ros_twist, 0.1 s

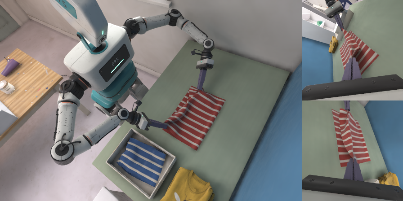R 459 -84 65, 62 41 -67, 79 -34 51, 2. L 505 232 65, 24 -84 -48, -60 26 -75, 2. Base. Camera 770 -321 1004, -43 30 -85, 80 57 -20

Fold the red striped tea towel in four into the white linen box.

right_twist: {linear: {x: -0.016, y: 0.002, z: 0.000}, angular: {x: -0.18, y: -0.24, z: 0.15}}
right_gripper: {position: 0.000}
left_twist: {linear: {x: -0.012, y: -0.002, z: 0.001}, angular: {x: 0.22, y: -0.23, z: -0.39}}
left_gripper: {position: 0.000}
cmd_vel: {linear: {x: 0.000, y: 0.000}, angular: {z: 0.00}}
